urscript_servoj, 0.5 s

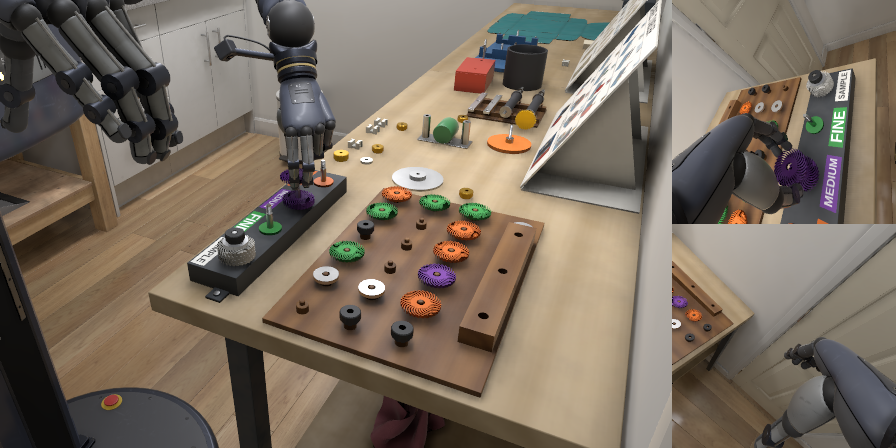R joints 97 70 -60 127 -97 97 -126, 440 -278 331, 0 0 -100, 100 0 0, 96, tips 15 -12 123, 21 106 124, 4 106 125, -13 107 122, -28 104 102. L joints 87 66 -101 126 82 -43 -1, 426 165 87, 0 0 -100, -48 88 0, 43, tips 15 -17 125, 24 -75 126, 6 -74 125, -10 -43 56, -22 -41 51. Torso joints 712. Base. Camera 703 -587 472, -24 83 -51, 96 27 -1
servoj([1.6943, 1.2192, -1.0507, 2.2088, -1.6953, 1.6933, -2.2050]) # right
rq_move(0) # right
set_thumb([0.015, -0.012, 0.123]) # right
set_index([0.021, 0.106, 0.124]) # right
set_middle([0.004, 0.106, 0.125]) # right
set_ring([-0.013, 0.107, 0.122]) # right
set_little([-0.028, 0.104, 0.102]) # right
servoj([1.5135, 1.1547, -1.7551, 2.1912, 1.4260, -0.7468, -0.0194]) # left
rq_move(142) # left
set_thumb([0.015, -0.017, 0.125]) # left
set_index([0.024, -0.075, 0.126]) # left
set_middle([0.006, -0.074, 0.125]) # left
set_ring([-0.010, -0.043, 0.056]) # left
set_little([-0.022, -0.041, 0.051]) # left
set_torso([0.712])
set_base([0.000, 0.000, 0.0000])

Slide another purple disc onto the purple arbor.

servoj([1.5057, 1.1514, -1.7572, 2.1788, 1.4277, -0.7410, -0.0311]) # left
rq_move(182) # left
set_thumb([0.015, -0.025, 0.124]) # left
set_index([0.023, -0.070, 0.125]) # left
set_middle([0.006, -0.070, 0.124]) # left
set_ring([-0.010, -0.043, 0.055]) # left
set_little([-0.021, -0.041, 0.051]) # left
set_base([0.000, 0.000, -0.0005])
